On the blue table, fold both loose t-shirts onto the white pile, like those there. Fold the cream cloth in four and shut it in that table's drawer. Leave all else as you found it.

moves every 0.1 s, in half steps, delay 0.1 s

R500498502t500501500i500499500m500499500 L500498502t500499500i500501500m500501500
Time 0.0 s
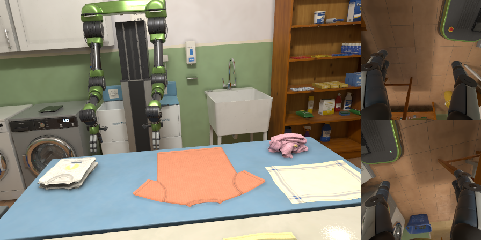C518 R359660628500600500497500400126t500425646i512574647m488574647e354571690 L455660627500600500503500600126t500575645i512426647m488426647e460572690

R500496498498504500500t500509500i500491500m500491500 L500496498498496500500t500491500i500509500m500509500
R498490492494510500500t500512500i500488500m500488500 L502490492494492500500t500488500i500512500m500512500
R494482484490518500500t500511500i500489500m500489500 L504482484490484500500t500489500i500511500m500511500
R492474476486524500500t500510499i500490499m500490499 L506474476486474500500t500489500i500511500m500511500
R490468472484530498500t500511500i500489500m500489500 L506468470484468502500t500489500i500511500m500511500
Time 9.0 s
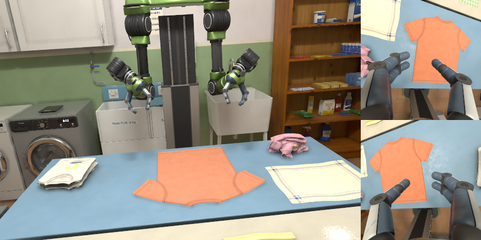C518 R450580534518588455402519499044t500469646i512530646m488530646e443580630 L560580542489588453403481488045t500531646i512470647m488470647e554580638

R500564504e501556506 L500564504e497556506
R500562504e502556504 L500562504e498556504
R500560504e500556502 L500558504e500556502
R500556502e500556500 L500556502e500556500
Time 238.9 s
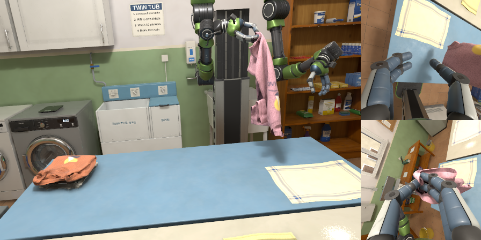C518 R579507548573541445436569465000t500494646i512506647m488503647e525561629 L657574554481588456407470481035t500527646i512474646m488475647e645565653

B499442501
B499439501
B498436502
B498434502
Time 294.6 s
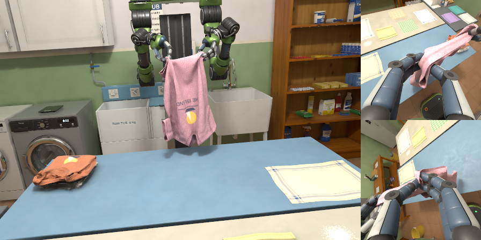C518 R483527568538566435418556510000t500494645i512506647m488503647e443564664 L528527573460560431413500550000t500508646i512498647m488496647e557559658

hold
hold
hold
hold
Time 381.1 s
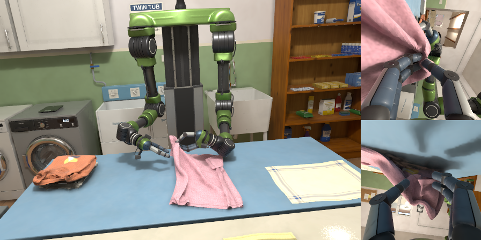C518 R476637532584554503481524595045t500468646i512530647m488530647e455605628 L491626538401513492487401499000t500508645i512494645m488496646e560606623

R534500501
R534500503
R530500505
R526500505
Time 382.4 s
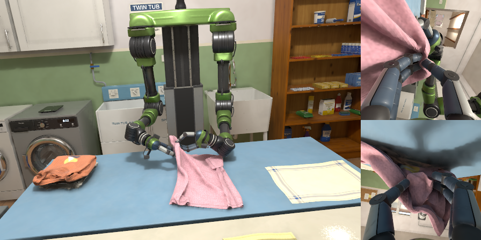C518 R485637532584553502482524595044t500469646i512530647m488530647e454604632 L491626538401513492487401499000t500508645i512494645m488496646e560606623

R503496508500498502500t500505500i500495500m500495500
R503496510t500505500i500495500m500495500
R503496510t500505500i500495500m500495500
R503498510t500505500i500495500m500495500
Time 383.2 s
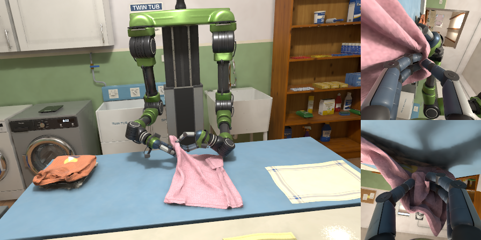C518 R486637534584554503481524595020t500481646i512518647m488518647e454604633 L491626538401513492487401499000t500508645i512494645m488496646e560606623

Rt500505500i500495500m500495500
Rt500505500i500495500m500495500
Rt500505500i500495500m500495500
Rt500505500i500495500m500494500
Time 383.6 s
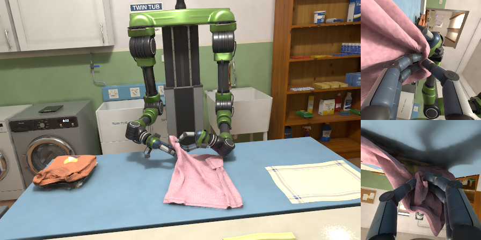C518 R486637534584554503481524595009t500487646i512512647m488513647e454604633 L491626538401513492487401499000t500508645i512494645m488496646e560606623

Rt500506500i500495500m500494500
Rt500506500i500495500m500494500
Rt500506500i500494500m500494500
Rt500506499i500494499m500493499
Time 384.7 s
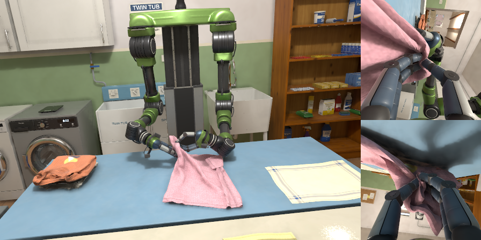C518 R486636534584554503481524595000t500494646i512505647m488506648e454604633 L491626538401513492487401499000t500508645i512494645m488496646e560606623

R462490496 L498500504500500496500
R456488496 L498500504501500494500
R454488495 L498500504
R458488496 L498500502500500496500
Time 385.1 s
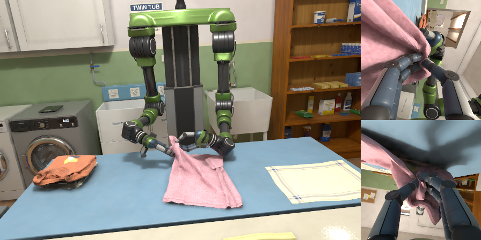C518 R480635533584554503481524595000t500494646i512505647m488506648e455604630 L491626538401515492485401499000t500508645i512494645m488496646e560606623

R466490497
R474492497 L500500502500500498500
R480494498 L500500502500500498500
R488496501
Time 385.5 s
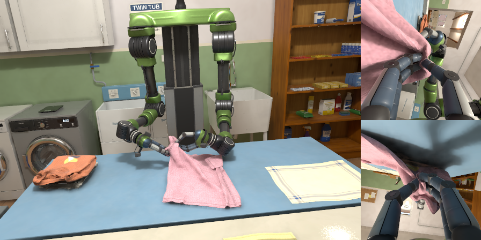C518 R474634532584554503481524595000t500494646i512505647m488506648e456605628 L490627538402516492484401499000t500508645i512494645m488496646e560606624

hold
hold
hold
hold
hold
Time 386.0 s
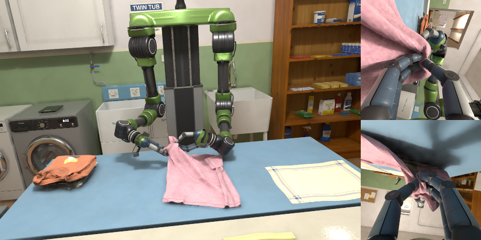C518 R473633532584554503481524595000t500494646i512505647m488506648e456605627 L490627538402517492483401499000t500508645i512494645m488496646e560606624

L502498502
L504498502
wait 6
Lt500479488i500514493m500515492
Lt500494495i500501498m500501497
Lt500510500i500488501m500487500
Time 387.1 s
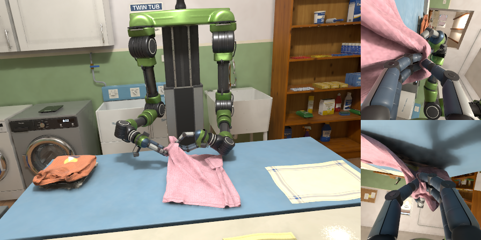C518 R473633532584554503481524595000t500494646i512505647m488506648e456605627 L491627538402517492483401499000t500509645i512494646m488495646e560606624

Lt500514501i500485501m500484501
Lt500516502i500484501m500483501
R500498502 Lt500509501i500492501m500491501
Lt500503500m500497500
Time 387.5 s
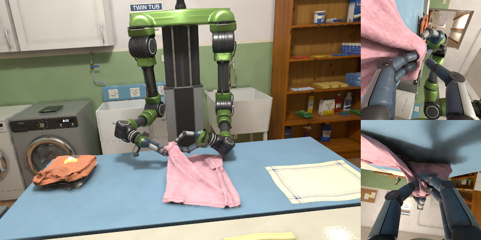C518 R473633532584554503481524595000t500494646i512505647m488506648e456605627 L491627538402517492483401499025t500522646i512480646m488479647e560606624

Lt500499500
Li500501500m500501500
hold
hold
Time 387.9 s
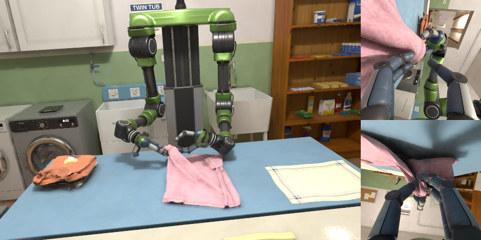C518 R473633532584554503481524595000t500494646i512505647m488506648e456605627 L491627538402517492483401499026t500522646i512479647m488479647e560606624

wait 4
R494500501498498502500 L508492503501500494500
R486502501495498508500 L518484504501500486500
R474504497490496515500 L532474505502500476500
R466506497490494521500 L544468504503498468500
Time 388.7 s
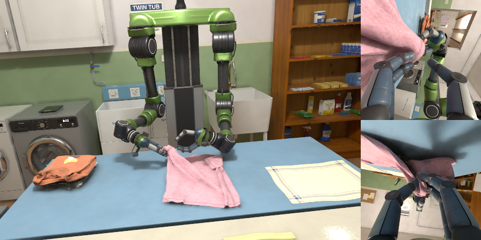C518 R471634532582557503479525594000t500494646i512505647m488506648e456605626 L493625538403523492477403498026t500522646i512479647m488479647e560606626

R462508494487492525500 L550468503504498462500
R462508494487492525500 L552472501502498460500
R466508495487492525500 L552480501502500458500
R470510497490494523500 L552488501502500458500
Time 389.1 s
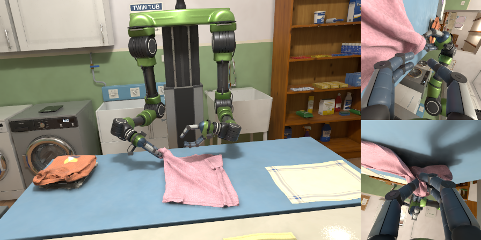C518 R465636531574568502472529592000t500494646i512505647m488506648e455605624 L501621538410543492457410496026t500522646i512479647m488479647e559606630

R474510497492494521500 L553492497504500458500
R478512498494494521500 L553494497504500458500
R480512496494494521500 L551494495504500458500
R480512496494494521500 L549496495504500458500
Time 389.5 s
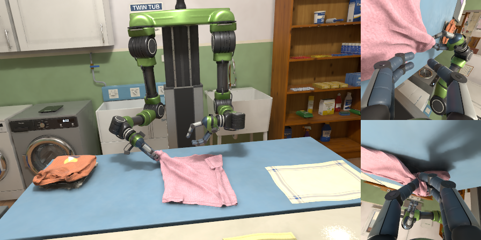C518 R461638530565576501465528589000t500494646i512505647m488506648e455606623 L510621538422563493438422495026t500522646i512479647m488479647e559606628

R482512496492494521500 L549496495504500458500
R482512498492494521500 L547496495504500458500
R484510498492494519500 L547496495502498458500
R484510498494494518500 L545498495502496458500
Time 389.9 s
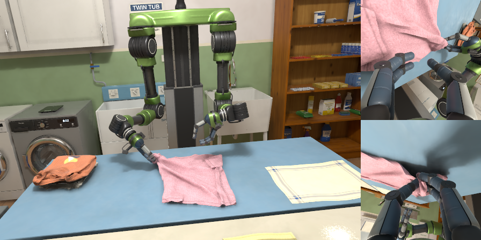C518 R458640529556583500459528587000t500494646i512505647m488506648e454606623 L518621537439579495422438493026t500522646i512479647m488479647e559606625

R486510499494494516500 L543502494500494460500
R486510499495494514500 L543506494498494460500
R486510499495494514500 L541512492498492460500
R486510499495494514500 L541518492498492460500
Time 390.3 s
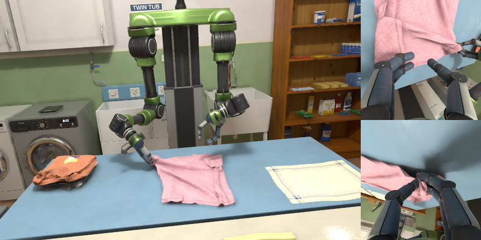C518 R456642529549587499454527585000t500494646i512505647m488506648e454606623 L525622535458590493410457490026t500522646i512479647m488479647e559606623

R488508499495492512500 L539522492498492460500
R488508499495492512500 L537526492498492460500
R490508499497494512500 L533526493498492464500
R492506499497496510500 L529524495497494468500
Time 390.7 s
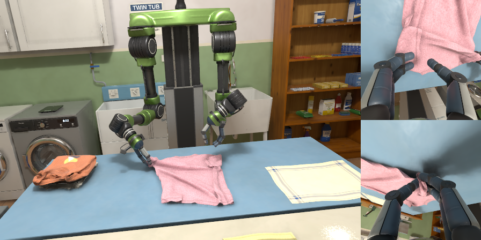C518 R453644528543590499449526582000t500494646i512505647m488506648e454606622 L532626534479597490404478486026t500522646i512479647m488479647e559606622

R494504501497496508500 L521518496498496476500
R496502502 L516512498498496482500
hold
hold
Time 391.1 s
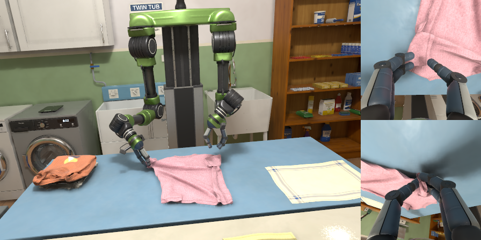C518 R453644528540592498447525581000t500494646i512505647m488506648e454606622 L535629533490599489402489484026t500522646i512479647m488479647e559606622

hold
hold
L500500502
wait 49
L498506502502502498500t500498499i500502499m500502499
L492514501504504496500t500493497i500506498m500506498
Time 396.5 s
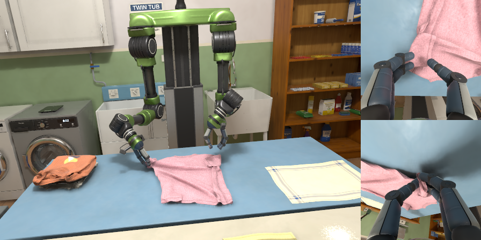C518 R453644528540592498447525581000t500494646i512505647m488506648e454606622 L535629533491599489402489484026t500522646i512479647m488479647e559606622

L486524501507506495500t500497499i500502499m500502499
L482532502509506493500t500493498i500506499m500505499
L478538502511508491500t500489496i500509497m500508497
L478540504511508491500t500488495i500509497m500509497
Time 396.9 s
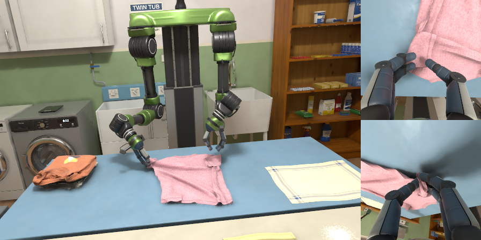C518 R453644528540592498447525581000t500494646i512505647m488506648e454606622 L533633533494600493401493486016t500516644i512484645m488483645e559607620

L480536502509508491500t500506503i500496502m500497502
L482530502507506493500
L486522503505504494500
L490516503504504496500
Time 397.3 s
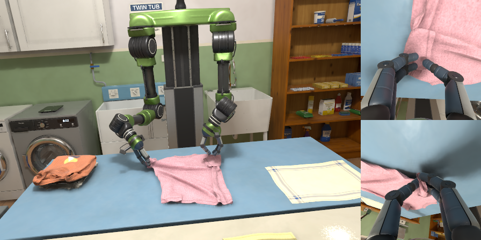C518 R453644528540592498447525581000t500494646i512505647m488506648e454606622 L530639533499600498400499490017t500517645i512483646m488484646e559606618

Li500499500
L498504502
hold
hold
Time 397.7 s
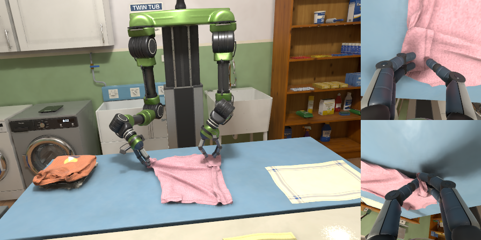C518 R453644528540592498447525581000t500494646i512505647m488506648e454606622 L529641533500600500400500492021t500520646i512482647m488482647e559606617

hold
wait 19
L500512502
L500526502
L500538502
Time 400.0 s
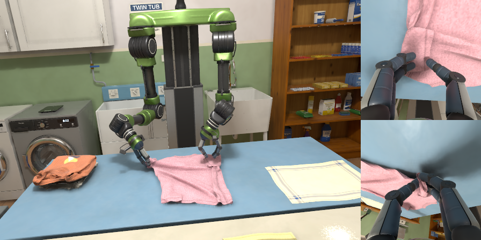C518 R453644528540592498447525581000t500494646i512505647m488506648e454606622 L529642533500600500400500492021t500520646i512482647m488482647e559606617

L502538502
L502528502
hold
hold
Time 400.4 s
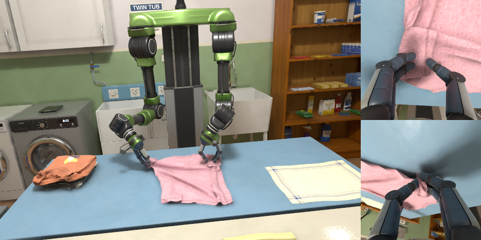C518 R453644528540592498447525581000t500494646i512505647m488506648e454606622 L529647533500600500400500492021t500520646i512482647m488482647e559606619

hold
L500500502
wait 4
L500502502
hold
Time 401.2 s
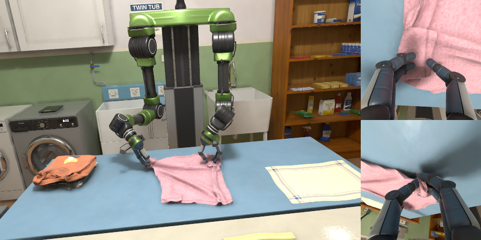C518 R453644528540592498447525581000t500494646i512505647m488506648e454606622 L529648533500600500400500492021t500520646i512482647m488482647e559606619

L500504502
hold
L502504502
L502504502
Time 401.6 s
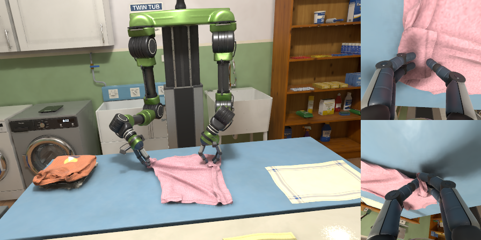C518 R453644528540592498447525581000t500494646i512505647m488506648e454606622 L529648533500600500400500492021t500520646i512482647m488482647e559606619

L502504502
hold
L500502502
hold
hold
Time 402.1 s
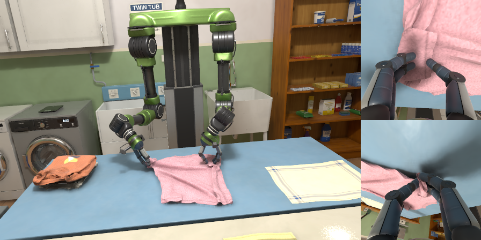C518 R453644528540592498447525581000t500494646i512505647m488506648e454606622 L529649533500600500400500492021t500520646i512482647m488482647e559606619

hold
L502500502t500494500i500505500m500505500
L506502503
L508502501t500494500m500505500
L510504501t500494500i500505500m500505500
L510504503t500494500i500505500m500505500
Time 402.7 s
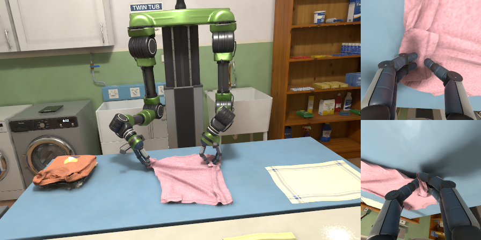C518 R453644528540592498447525581000t500494646i512505647m488506648e454606622 L529649533500600500400500492011t500514646i512486646m488487647e559606619

L512502503t500494500i500505500m500505500
L510502503t500493499i500505500m500505500
Lt500498499i500505500m500506500
Li500505500m500506500
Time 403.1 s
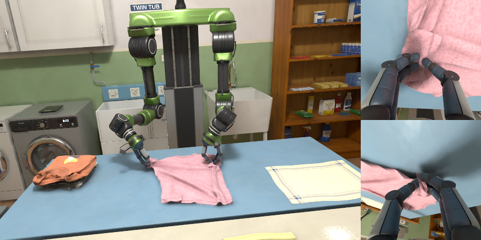C518 R452644528540592498447525581000t500494646i512505647m488506648e454606622 L531649533500600500400500492001t500509646i512491647m488491647e559606619

Li500505500m500506499
Li500506499m500507499
Li500506499
Lt500493497i500505498m500505498
Lt500483492i500512494m500512494
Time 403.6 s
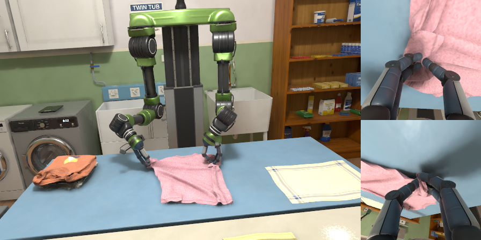C518 R453644528540592498446525581000t500494646i512505647m488506648e454606622 L531649533500600500400500491000t500512646i512495647m488496648e559606619

Lt500474486i500519490m500519489
Lt500472483i500521488m500521487
Lt500473484
Li500518490m500521488
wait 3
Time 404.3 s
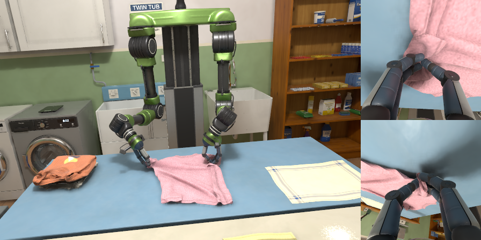C518 R453644528540592498447525581000t500494646i512505647m488506648e454606622 L531650533500600500400500491000t500509645i512499645m488497646e559607619

L502496502
L504490504
L506480505
L508472505
L510466505
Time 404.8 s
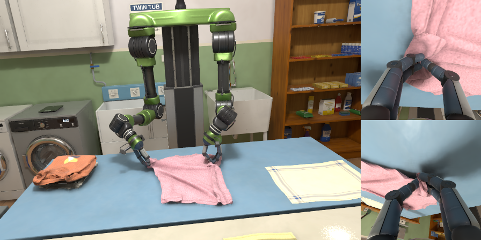C518 R453644528540592498447525581000t500494646i512505647m488506648e454606622 L532647534500600500400500492000t500508645i512499645m488497646e559607619

L512462505
L512462505
L510462503
L508466503
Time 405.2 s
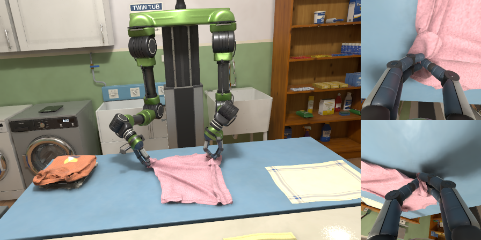C518 R453644528540592498447525581000t500494646i512505647m488506648e454606622 L534641534500600500400500492000t500508645i512499645m488497646e559607619

L508472503
L506478503
L506484503
hold
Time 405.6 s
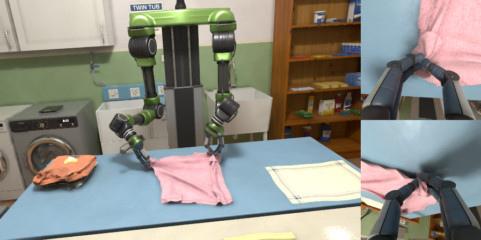C518 R453644528540592498447525581000t500494646i512505647m488506648e454606622 L535638534500600500400500492000t500508645i512499645m488497646e559606618

hold
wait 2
L502498502t500479489i500513493m500517491
L504498502t500485493i500509496m500512494
L508496503t500488495i500506497m500509496
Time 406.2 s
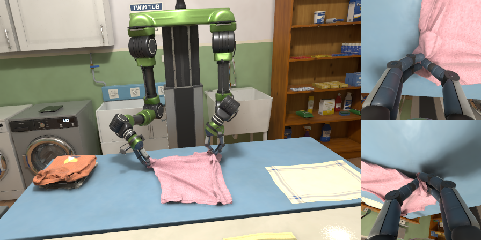C518 R453644528540592498447525581000t500494646i512505647m488506648e454606622 L535637534500600500400500492000t500509645i512499645m488497647e559606618

L510496503t500491496i500504498m500507497
L514496503t500494498i500502499m500506498
L514496503t500495498i500501499m500505498
L516496504t500496499i500501500m500504499
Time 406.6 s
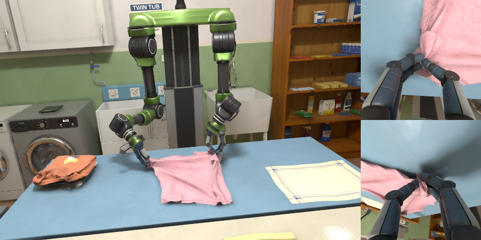C518 R453644528540592498447525581000t500494646i512505647m488506648e454606622 L537637534500600500400500492000t500509645i512498646m488496647e559606618

L516496504i500501500
L516496504t500497499i500501500m500503499
L516496504i500501500
L514496503
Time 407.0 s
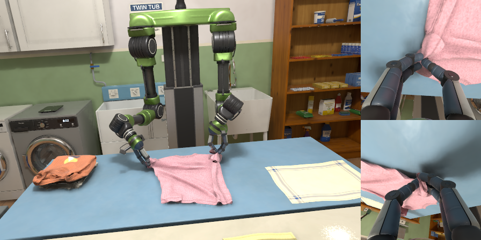C518 R453644528540592498447525581000t500494646i512505647m488506648e454606622 L539636535500600500400500492000t500509646i512497646m488496647e559606618

L514494503
L516494504
L516494504i500501499
L516496504t500497499
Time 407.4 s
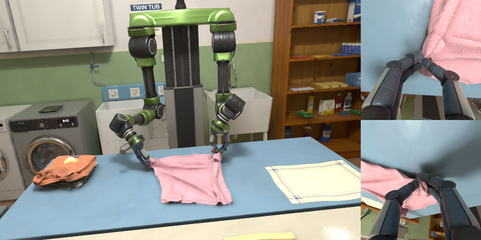C518 R453644528540592498447525581000t500494646i512505647m488506648e454606622 L542635535500600500400500492000t500509646i512497647m488496647e559606618

L516496504
L516496504
L516496504i500501500
L514496503
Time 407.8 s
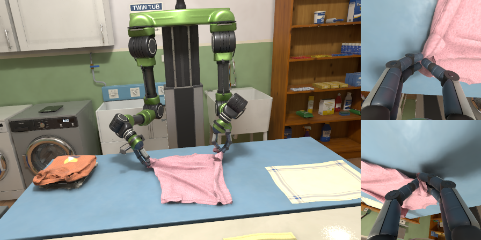C518 R453644528540592498447525581000t500494646i512505647m488506648e454606622 L544635535500600500400500492000t500509646i512496646m488496647e559606618

L514496503
L514496501
L512496501
L510496501
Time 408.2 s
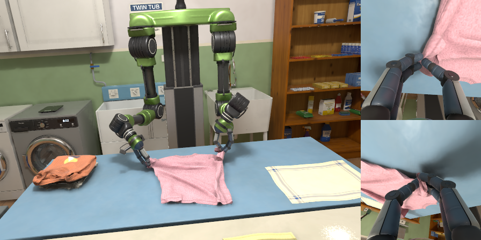C518 R453644528540592498447525581000t500494646i512505647m488506648e454606622 L546634535500600500400500492000t500509646i512496647m488496647e559606618

L508496503
hold
hold
hold
